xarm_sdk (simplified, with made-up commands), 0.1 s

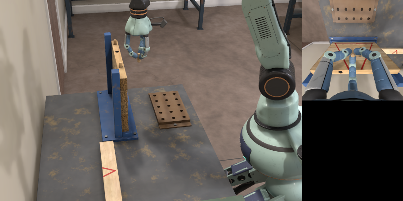R 441 -122 254, 0 0 -100, 35 94 0, 6, tips 0 -11 146, 10 6 146, -10 5 145. Base. Camera 422 1109 876, -2 -83 -56, -100 2 1
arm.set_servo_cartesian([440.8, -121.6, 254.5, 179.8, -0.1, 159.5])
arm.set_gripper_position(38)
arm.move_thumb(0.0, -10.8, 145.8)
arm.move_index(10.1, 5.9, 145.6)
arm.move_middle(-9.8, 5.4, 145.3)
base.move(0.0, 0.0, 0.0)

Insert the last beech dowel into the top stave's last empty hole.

arm.set_servo_cartesian([482.6, -136.3, 290.5, 179.8, 0.1, 159.5])
arm.set_gripper_position(0)
arm.move_thumb(0.0, -0.4, 140.7)
arm.move_index(-4.7, -2.2, 136.6)
arm.move_middle(4.0, -2.5, 136.4)
base.move(-0.1, 0.0, 0.0)
